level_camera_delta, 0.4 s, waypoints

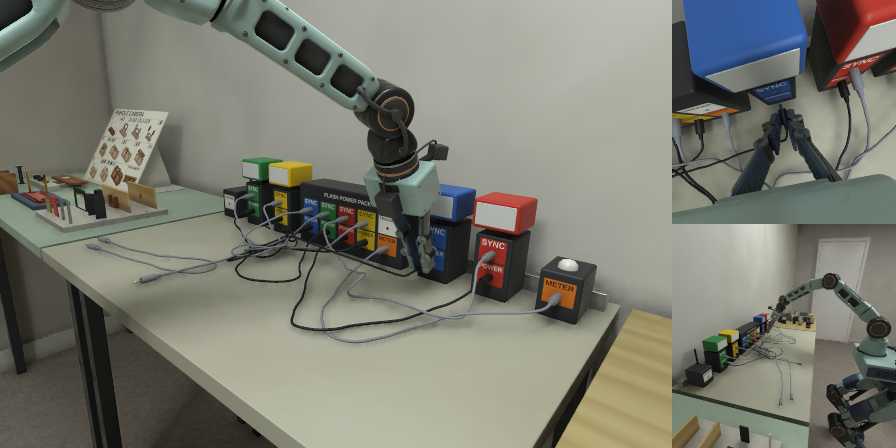R 149 258 703, 31 89 34, 74 0 -67, 13. Base. Camera 312, 0 27 96, 100 -2 0

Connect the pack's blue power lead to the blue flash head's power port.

R508499508502500498487 B500500500
